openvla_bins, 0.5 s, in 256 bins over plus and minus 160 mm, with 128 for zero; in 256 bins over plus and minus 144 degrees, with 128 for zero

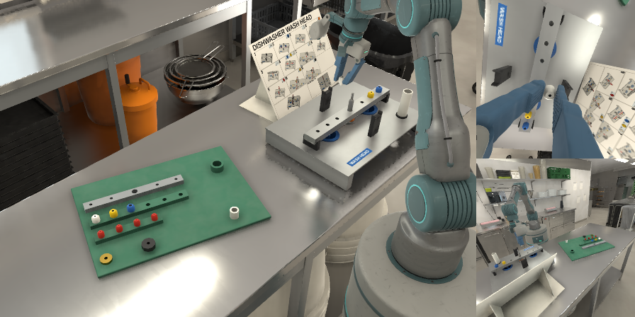R 324 -260 1565, -10 71 70, -69 -55 47, 20. Base. Camera 1041, 1 -77 -64

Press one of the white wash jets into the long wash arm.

198 128 183 128 128 128 0 128 128 128
